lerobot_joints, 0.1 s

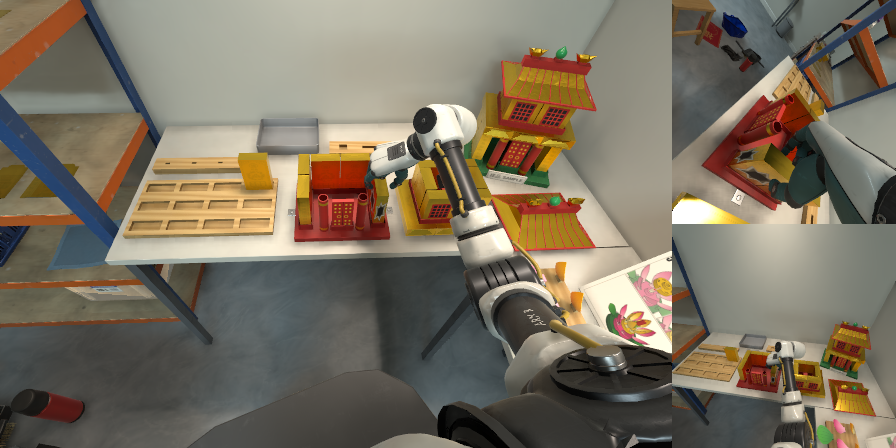R joints 31 30 86 60 -89 -71, 551 -340 135, 25 -8 -97, 33 94 0, 24, tips 15 20 124, 15 74 125, 7 43 74, -10 40 66, -22 39 59. Torso joints 339. Base. Camera 83 -32 692, 56 -23 -79, -36 -93 1
{"j1.pos": 31.0, "j2.pos": 29.8, "j3.pos": 86.3, "j4.pos": 59.8, "j5.pos": -89.3, "j6.pos": -70.9, "grip.pos": 25, "thumb_x.pos": 15.2, "thumb_y.pos": 20.0, "thumb_z.pos": 124.0, "index_x.pos": 15.3, "index_y.pos": 73.9, "index_z.pos": 125.3, "middle_x.pos": 6.6, "middle_y.pos": 43.3, "middle_z.pos": 74.0, "ring_x.pos": -9.8, "ring_y.pos": 39.9, "ring_z.pos": 65.8, "little_x.pos": -21.7, "little_y.pos": 39.2, "little_z.pos": 59.4, "t1.pos": 339.3, "forward.pos": 0.0, "left.pos": 0.0, "turn_left.pos": 0.0}

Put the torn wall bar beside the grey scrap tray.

{"j1.pos": 30.5, "j2.pos": 29.5, "j3.pos": 85.9, "j4.pos": 59.5, "j5.pos": -88.8, "j6.pos": -71.4, "grip.pos": 24, "thumb_x.pos": 15.3, "thumb_y.pos": 19.9, "thumb_z.pos": 124.0, "index_x.pos": 15.3, "index_y.pos": 73.3, "index_z.pos": 125.3, "middle_x.pos": 6.6, "middle_y.pos": 43.2, "middle_z.pos": 74.0, "ring_x.pos": -9.9, "ring_y.pos": 39.9, "ring_z.pos": 65.8, "little_x.pos": -21.5, "little_y.pos": 39.2, "little_z.pos": 59.5, "t1.pos": 339.4, "forward.pos": -0.1, "left.pos": -0.1, "turn_left.pos": 0.0}
